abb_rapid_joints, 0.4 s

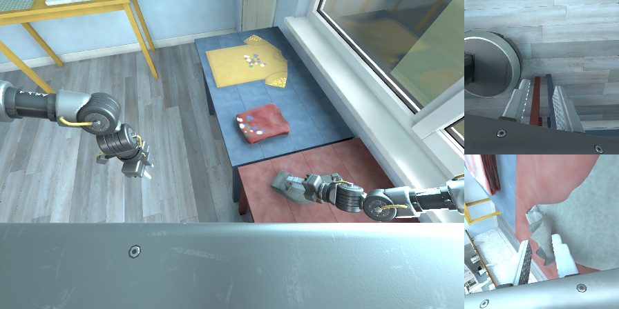R joints 48 57 -123 106 24 -10 -40, 380 -240 830, 47 62 -63, -38 -50 -78, 30. L joints 86 44 -121 120 -61 -19 72, 389 301 923, 0 0 -100, 100 0 0, 34. Torso joints 872. Base. Head 0 61. Camera 114 -1 1550, 48 0 -88, 0 -100 0
T_ROB_R: MoveAbsJ [47.9,56.7,-122.8,106.4,24.5,-9.7,-40.1], vmax, fine, tool0;
T_ROB_R: g_MoveTo 29.6;
T_ROB_L: MoveAbsJ [85.6,44.2,-120.8,120.3,-61.4,-19.3,71.9], vmax, fine, tool0;
T_ROB_L: g_MoveTo 33.6;
Set_torso [872.4];
Set_base [0.0,0.0,0.0];
Set_head [0.0,61.3];

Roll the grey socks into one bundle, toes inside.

T_ROB_R: MoveAbsJ [53.8,64.1,-121.2,117.1,10.5,-18.2,-38.0], vmax, fine, tool0;
T_ROB_R: g_MoveTo 34.1;
T_ROB_L: MoveAbsJ [85.5,44.2,-120.8,119.9,-61.2,-19.2,71.4], vmax, fine, tool0;
Set_base [0.1,0.0,0.0];
